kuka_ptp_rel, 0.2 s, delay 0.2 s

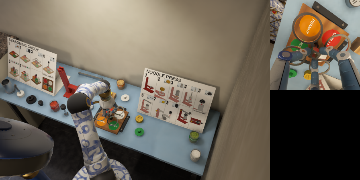R joints -32 39 -28 101 24 46 8, 528 92 847, 1 0 -100, 96 -27 1, 23, tips 0 -18 145, 17 10 146, -18 10 146. Torso joints 496. Base. Camera -314 -253 2195, 60 13 -79, 14 -99 -5

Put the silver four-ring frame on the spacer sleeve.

PTP_REL {A1 0.24, A2 0.39, A3 0.35, A4 0.19, A5 0.18, A6 -0.58, A7 -0.41}
GRIP(8.1)
